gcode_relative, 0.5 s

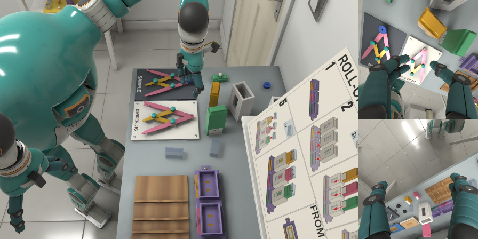R 340 -278 210, 0 0 -100, 0 100 0, 126, tips 0 -75 146, 12 74 147, -12 74 147. L 433 194 143, 0 -1 -100, 81 -59 0, 42, tips 0 33 146, 12 -26 146, -12 -26 146. Base. Camera 707 -352 823, -29 50 -81, 87 49 -1

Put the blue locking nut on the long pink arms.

T2 G91 G1 X42.8 Y32.9 Z23.8 A0.1 B0.0 C29.5 S36.9
T2 M100 (thumb) 0.0 -2.8 -0.3
T2 M100 (index) 0.0 -1.4 0.2
T2 M100 (middle) 0.0 -1.8 0.3
